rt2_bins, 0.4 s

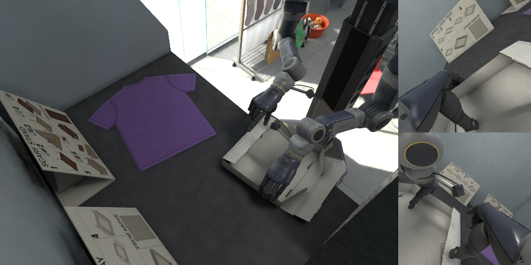R 421 -29 860, 50 4 -87, 86 7 50, 67, tips 19 -9 123, 15 104 124, 6 43 74, -10 40 66, -21 39 60. L 537 146 789, 25 4 -97, -96 -12 -25, 82, tips 14 13 121, 21 -85 126, 4 -84 125, -13 -85 122, -27 -88 110. Base. Camera 970 356 1738, -34 -47 -82, -77 64 -4

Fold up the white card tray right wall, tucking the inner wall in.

0 128 128 128 128 128 128 77 128 128 128 128 128 128 128 128 128 128 128 128 128 128 128 129 129 135 128 128 128 51 128 128 128 128 128 128 129 126 128 128 128 128 127 124 126 128 128 128
